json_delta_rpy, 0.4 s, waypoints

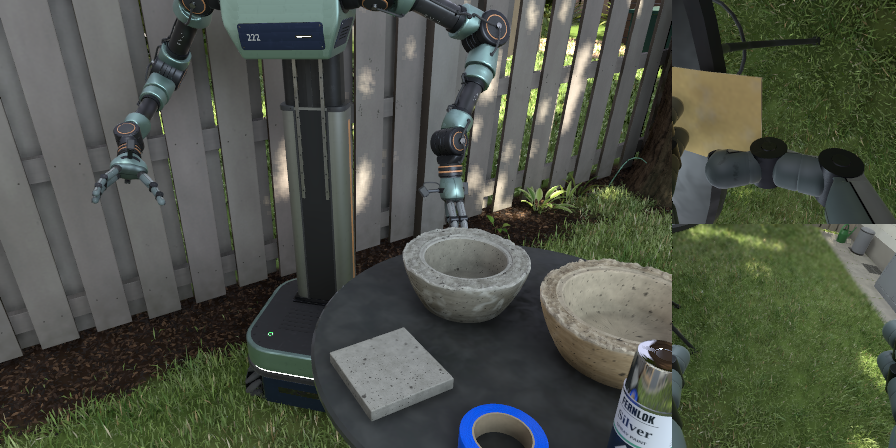R 442 -300 859, 79 49 -37, 60 -75 29, 126, tips 0 -75 146, 12 74 147, -12 74 147. L 208 459 716, 33 12 -94, -88 -32 -35, 30, tips 0 -28 105, 12 -75 146, -12 -75 146. Camera 1401 528 1330, -86 -27 -44, -28 96 -4

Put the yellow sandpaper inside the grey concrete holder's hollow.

{"right": {"position": {"x": 0.8, "y": 0.8, "z": 0.3}}, "left": {"position": {"x": 0.0, "y": 0.0, "z": 16.0}, "rotation": {"roll": -0.1, "pitch": 0.1, "yaw": 0.0}, "thumb": {"thumb_x": 0.0, "thumb_y": 0.1, "thumb_z": 0.4}, "index": {"index_x": 0.0, "index_y": 0.4, "index_z": 0.1}, "middle": {"middle_x": 0.0, "middle_y": 0.4, "middle_z": 0.1}}}
